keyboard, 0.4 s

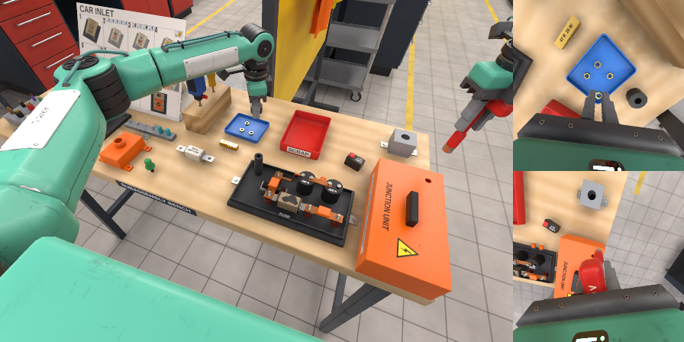R 430 328 394, 0 100 0, 100 0 5, 21. L -2 479 631, 0 100 -1, -12 1 99, 12. Base. Camera 543, 0 77 64, 100 0 0

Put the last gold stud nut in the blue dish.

R> x21 L> d1 f2 x12
